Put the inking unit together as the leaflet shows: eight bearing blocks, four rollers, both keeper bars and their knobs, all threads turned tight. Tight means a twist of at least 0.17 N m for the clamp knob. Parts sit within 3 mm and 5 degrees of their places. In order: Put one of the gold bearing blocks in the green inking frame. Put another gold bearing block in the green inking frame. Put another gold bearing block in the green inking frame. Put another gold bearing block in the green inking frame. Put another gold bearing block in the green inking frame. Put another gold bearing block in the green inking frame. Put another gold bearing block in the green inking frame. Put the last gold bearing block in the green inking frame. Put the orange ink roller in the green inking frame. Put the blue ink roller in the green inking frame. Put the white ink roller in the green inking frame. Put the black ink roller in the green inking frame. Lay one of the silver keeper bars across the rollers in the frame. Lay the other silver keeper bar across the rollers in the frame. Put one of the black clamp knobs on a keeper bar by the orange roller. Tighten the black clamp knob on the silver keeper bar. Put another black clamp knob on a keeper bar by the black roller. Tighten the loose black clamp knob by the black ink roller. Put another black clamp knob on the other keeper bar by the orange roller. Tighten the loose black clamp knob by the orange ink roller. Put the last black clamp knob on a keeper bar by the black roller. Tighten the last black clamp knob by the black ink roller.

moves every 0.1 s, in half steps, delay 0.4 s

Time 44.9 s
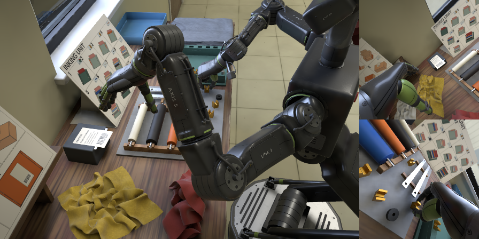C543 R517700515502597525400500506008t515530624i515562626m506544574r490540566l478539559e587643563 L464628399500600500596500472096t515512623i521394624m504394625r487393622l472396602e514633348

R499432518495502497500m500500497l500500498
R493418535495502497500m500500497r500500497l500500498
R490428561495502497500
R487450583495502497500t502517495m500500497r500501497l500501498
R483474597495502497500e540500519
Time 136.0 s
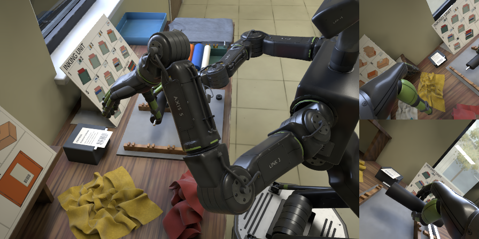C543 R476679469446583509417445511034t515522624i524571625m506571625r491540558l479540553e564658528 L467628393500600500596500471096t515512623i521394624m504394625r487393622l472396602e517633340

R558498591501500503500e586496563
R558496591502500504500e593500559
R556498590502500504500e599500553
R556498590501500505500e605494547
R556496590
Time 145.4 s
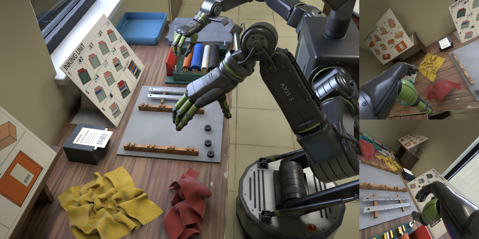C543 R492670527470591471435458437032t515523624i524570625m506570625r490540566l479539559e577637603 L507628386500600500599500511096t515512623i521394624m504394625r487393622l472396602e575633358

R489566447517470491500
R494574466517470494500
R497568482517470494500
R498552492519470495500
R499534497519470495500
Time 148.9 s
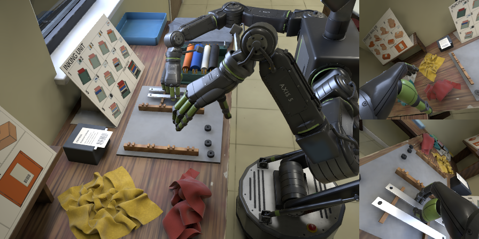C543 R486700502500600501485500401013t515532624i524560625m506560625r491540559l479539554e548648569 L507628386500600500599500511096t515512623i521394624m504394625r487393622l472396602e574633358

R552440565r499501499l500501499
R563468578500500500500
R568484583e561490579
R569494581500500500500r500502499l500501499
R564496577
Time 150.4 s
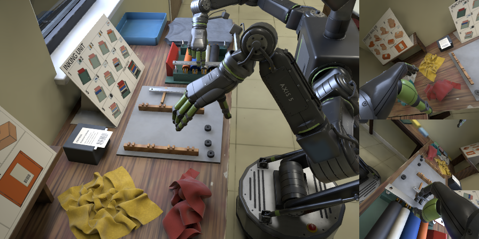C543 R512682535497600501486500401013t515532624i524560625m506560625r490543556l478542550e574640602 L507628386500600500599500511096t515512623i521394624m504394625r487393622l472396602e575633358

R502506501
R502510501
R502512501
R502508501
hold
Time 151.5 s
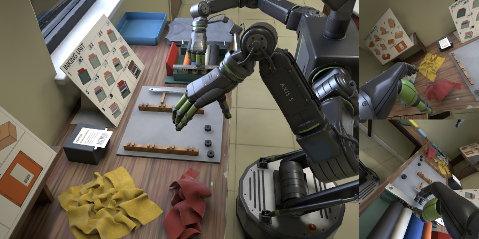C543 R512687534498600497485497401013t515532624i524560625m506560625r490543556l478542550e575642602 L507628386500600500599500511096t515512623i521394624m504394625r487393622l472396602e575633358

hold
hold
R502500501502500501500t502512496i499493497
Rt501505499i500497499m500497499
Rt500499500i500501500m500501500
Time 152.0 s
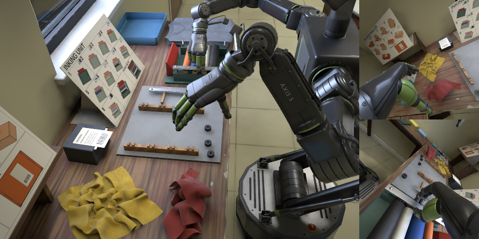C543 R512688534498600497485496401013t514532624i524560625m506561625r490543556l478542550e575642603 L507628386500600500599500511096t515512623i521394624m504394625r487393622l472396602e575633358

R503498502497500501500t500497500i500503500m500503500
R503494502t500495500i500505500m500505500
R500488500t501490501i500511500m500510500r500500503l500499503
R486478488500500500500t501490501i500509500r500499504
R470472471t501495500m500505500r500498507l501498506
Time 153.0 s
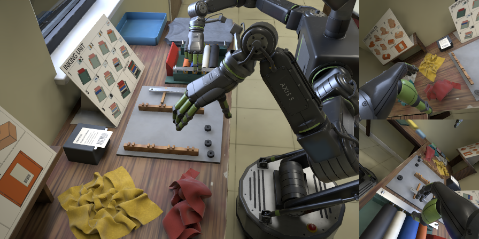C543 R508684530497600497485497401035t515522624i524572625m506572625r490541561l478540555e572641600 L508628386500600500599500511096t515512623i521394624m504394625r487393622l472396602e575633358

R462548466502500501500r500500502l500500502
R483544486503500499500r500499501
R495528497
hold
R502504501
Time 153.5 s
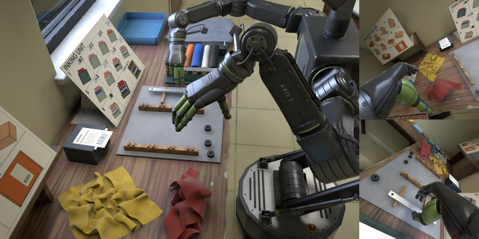C543 R489691513499600499486499401034t515522624i524572625m506571625r490541565l479539559e553643578 L507628386500600500599500512096t515512623i521394624m504394625r487393622l472396602e575633358

hold
R502498501
R502500501t500505500i500495500m500495500
R501508503
R502520504t500505500i500495500m500495500
R503522502500502500500t500504500i500495500m500495500
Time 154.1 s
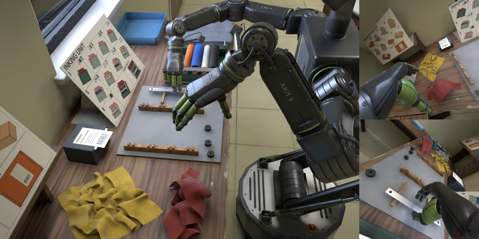C543 R488695513500600500486500401034t515522624i524572625m506571625r490540566l479539560e552645577 L507628386500600500599500511096t515512623i521394624m504394625r487393622l472396602e575633358

R502520501t500504500i500495500m500495500
R502514501t500504500i500495500m500495500
R502508501t500504500i500494500m500495500
Rt500504500i500494500m500495500
Rt500502499i499498499m500499499
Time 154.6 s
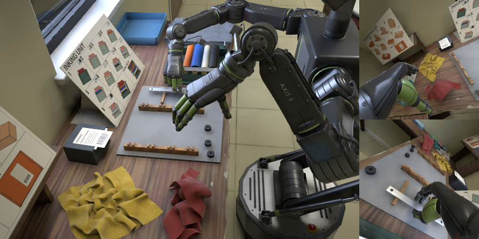C543 R488699513500600500485500401021t515528624i524565626m506565625r490540566l479539560e552647577 L507628386500600500599500511096t515512623i521394624m504394625r487393622l472396602e575633358

Rt501509497i499497498m500497498r500501498l500500498
Rt501516494i498494497m499494496r500500497
R501496503t502518495i499493498m499493497l501500497
R503476502t501516495i499492498m499492497r500500497l501501497
R504452505r500500497
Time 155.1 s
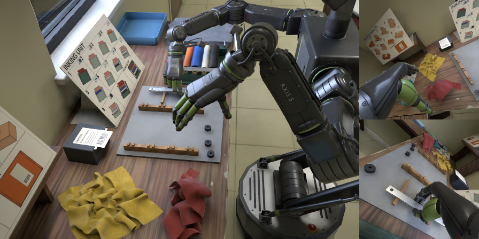C543 R488701513500600500485500401015t515531624i524560625m506561625r490540566l479539559e552648577 L507628386500600500599500511096t515512623i521394624m504394625r487393622l472396602e575633358

R507426516i498491497r500500497l501500498e507460508
R515414530r500500497l500500498e517456522
R527422553501500503500e528462539
R535444576r500501497l500500498e541474554
R540470590e547490559
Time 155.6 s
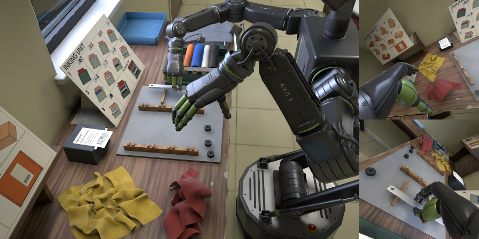C543 R488695513500600500485500401013t515533624i524561626m506561625r490540561l479540555e552646577 L507628386500600500599500511096t515512623i521394624m504394625r487393622l472396602e575633358

R542488596l500501498e553500561
R542496596499498502500
R543498597r499501499
R544496595
R544498595r499501499l500501499e556508544
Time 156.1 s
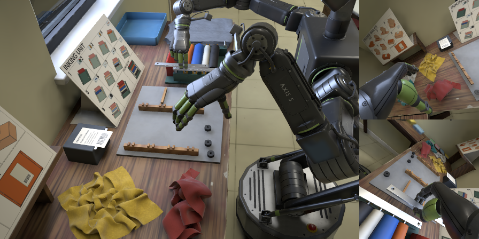C543 R496680531498600501485500401013t515533624i523560625m506561625r491541558l479539553e561638589 L508628386500600500599500511096t515512623i521394624m504394625r487393622l472396602e575633358

R543498597500500500500e556504539
R542500596e561502535
R542500596502500501500
R542498596
R540500590
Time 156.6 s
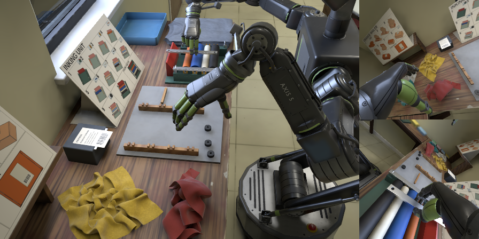C543 R507680557497600500486500401013t515533624i523560625m506561625r490542556l478541551e577641604 L507627386500600500599500511096t515512623i521394624m504394625r487393622l472396602e575633358

R539504580500500500500
R528506560
R517508538
R509506517502500501500
R504502505
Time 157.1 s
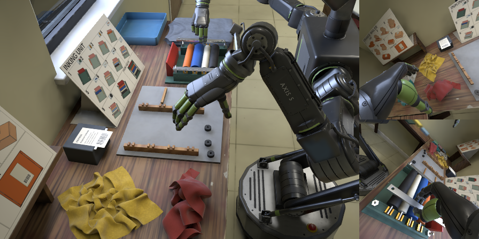C543 R519681584496600500485500401013t515533624i523560625m506561625r490542556l478542551e594643613 L507628386500600500599500511096t515512623i521394624m504394625r487393622l472396602e575633358

hold
hold
hold
hold
R499498497
Rt500515495r500501499
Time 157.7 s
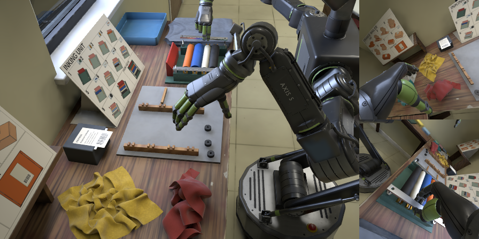C543 R522682589495600501485500401013t515533624i523560625m506560625r490542556l478542551e597644614 L508628386500600500599500511096t515512623i521394624m504394625r487393622l472396602e575633358

hold
hold
R503502499497498498500
R503506499496498495500
R503506499498498496500
R501506498
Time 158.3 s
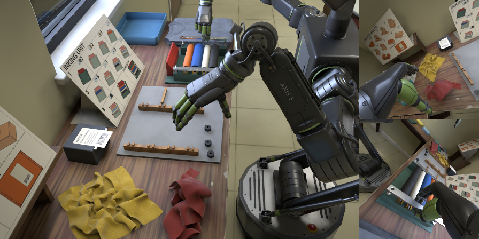C543 R521683589495600501485500401013t514532624i523560625m506561625r490543556l478542551e596644613 L507628386500600500599500511096t515512623i521394624m504394625r487393622l472396602e575633358

R501510498
R503512499e502500501
R502508501e504494500
hold
hold
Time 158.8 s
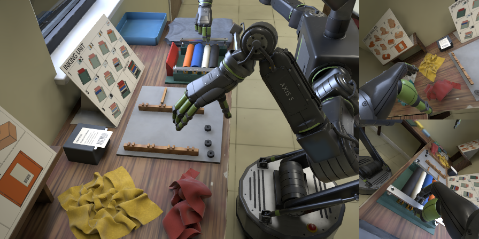C543 R521684589498600499487498401013t514532624i523560625m506561625r490543556l478542551e595645613 L507628386500600500599500511096t515512623i521394624m504394625r487393622l472396602e575633358

hold
hold
hold
hold
hold
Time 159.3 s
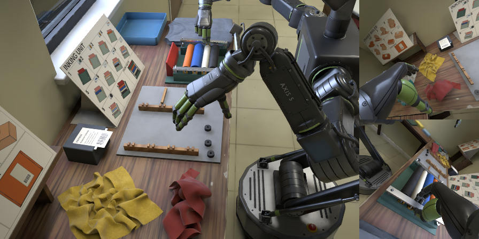C543 R521686589498600499487498401013t514532624i523560625m506561625r490543556l478542551e596644613 L508628386500600500599500511096t515512623i521394624m504394625r487393622l472396602e575633358

hold
hold
R503498502498502499500
R502498504498504496500
R502498501497504494500
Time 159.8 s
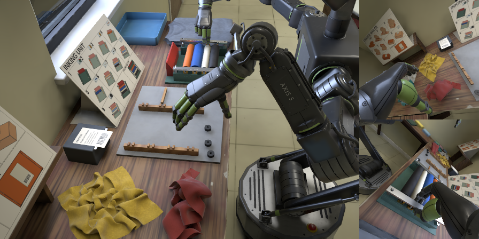C543 R521686589498600499487498401013t514532624i523560625m506561625r490543556l478542551e596644613 L508628386500600500599500511096t515512623i521394624m504394625r487393622l472396602e575633358

R499498497498500492500
hold
hold
R501496498
R501496498500500500500
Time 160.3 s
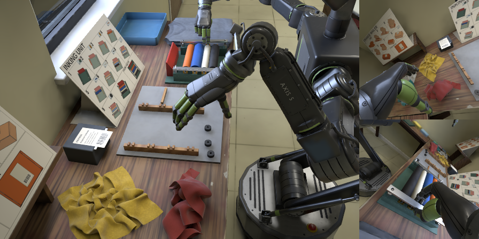C543 R522686589502600497485497401013t514532624i523560625m506561625r490543556l478542551e594644613 L508628386500600500599500511096t515512623i521394624m504394625r487393622l472396602e575633358

hold
R503502499500500507500
R504506500502500513500
R504504500501500510500
hold
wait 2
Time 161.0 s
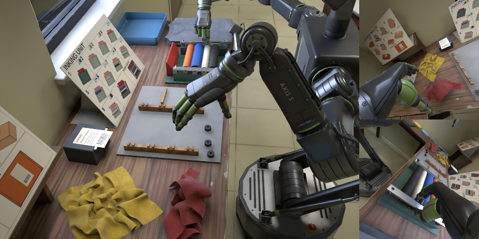C543 R521687588499600497485497401013t514532624i523560625m506560625r490543556l478542551e594644613 L507628386500600500599500511096t515512623i521394624m504394625r487393622l472396602e575633358

Rt501507498i500496499m500496498
R502498501503500499500t499500500i500499500m500499500
Rt500498500i500502500m500502500
R503496499499500502500t500496500i500504500m500504500
R503492499t500490500i500512500m500512500r500499502l500499501
R502488497t501488500i500515500m500513500r500498506l501497503
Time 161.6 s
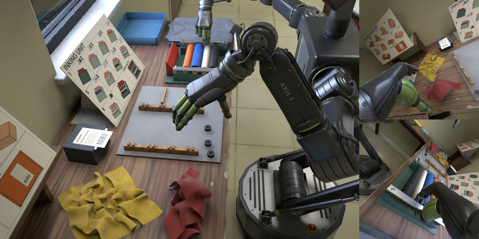C543 R521687589497600498485497401013t514532624i523560625m506561625r490543556l478542551e597645614 L507628386500600500599500511096t515512623i521394624m504394625r487393622l472396602e575633358

R500480479t501492500i500511500r500499505l501498505
R497474457501498498500i500504500r500499503
R497478429501496498500r500499505l500500502
R497488406500496500500r500499505l500501503
R497496394500496500500e475492490
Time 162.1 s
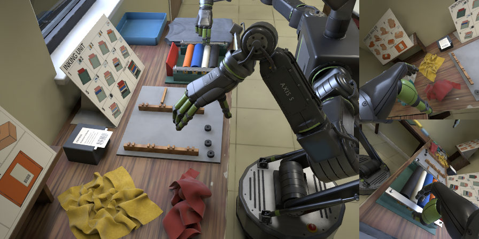C543 R522686588496600498485497401037t514521624i523573625m506573625r490541559l478540553e597645614 L508628386500600500599500511096t515512623i521394624m504394625r487393622l472396602e575633358

R497498394500496500500l500500503e470488487
R497498397500496500500
R497498397498496499500
R496498396
R496498396500496500500l501500501e450488471
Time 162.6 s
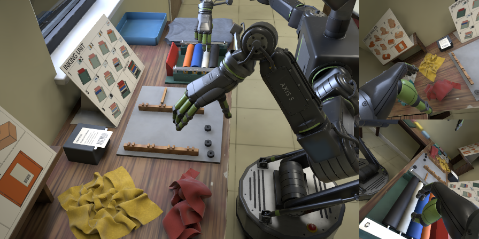C543 R520682563497600499489498401041t515519624i523575626m506575625r490540566l478540558e591642611 L508628386500600500599500511096t515512623i521394624m504394625r487393622l472396602e575633358

R497498397e449486468
R497496397500496500500e446486462
R497498397e443488455
R496500399499496502500e445488452
R497496397499496502500e445488447
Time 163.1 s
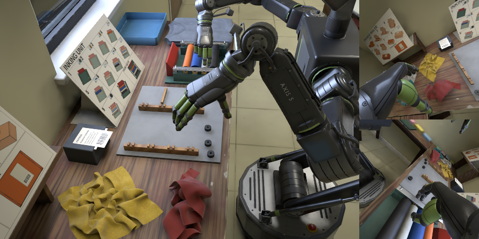C543 R519682534498600499492499400041t515519624i523575626m506575625r490540566l479539560e577640604 L507628386500600500599500511096t515512623i521394624m504394625r487393622l472396602e575633358

R497498397500496500500e445488440
R496498399e446486434
R498498400500496500500e449488429
R498496400e452490424
R497498397497496501500e455494418
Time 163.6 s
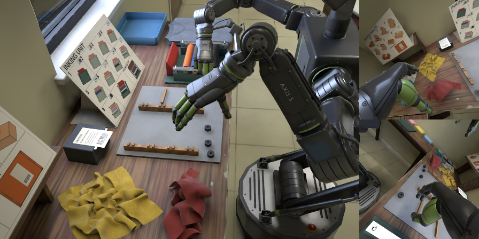C543 R517682506499600499496499400041t515519624i523575626m506575625r490540566l479539560e562636589 L507628386500600500599500511096t515512623i521394624m504394625r487393622l472396602e575633358

R497498397497496501500e460492414
R498504400500496500500e464496410
R498516404e469504410
R498532411500496500500e475516416
R498548436
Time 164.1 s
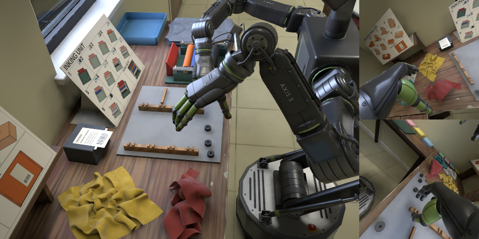C543 R516682478499600499499499400041t515519624i523575626m506575625r490540566l479539560e549634568 L507628386500600500599500511096t515512623i521394624m504394625r487393622l472396602e575633358

R499556462499496502500
R501544487
R502526497499496502500
R502510501
hold
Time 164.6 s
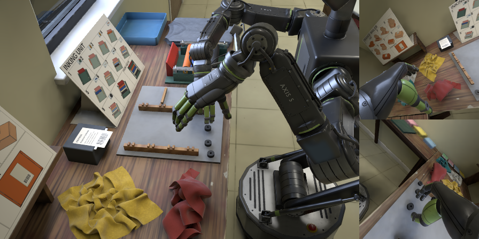C543 R515693457500600500503500400041t515519624i523575626m506575625r490540566l479539560e543639549 L507628386500600500599500512096t515512623i521394624m504394625r487393622l472396602e575632358

hold
hold
hold
hold
R502498504
hold
